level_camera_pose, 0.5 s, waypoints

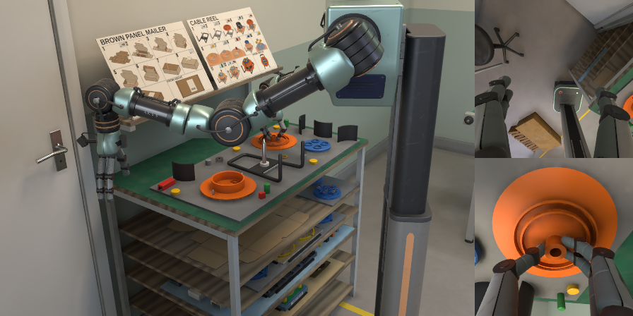R 129 819 2106, 7 99 16, -92 0 40, 21, tips 0 -19 145, 12 19 146, -12 20 146. L -334 584 1210, 0 100 0, 15 0 99, 126, tips 0 75 145, 12 -74 147, -12 -74 147. Base. Camera 853, -1 40 92, 100 4 0
R532705777507599516408500540021t500500500i500500500m500500500 L417646553500600500515500599126t500500500i500500500m500500500 B500500500

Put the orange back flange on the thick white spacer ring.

R524687769505598517407498536006t500530484i500476490m500474489
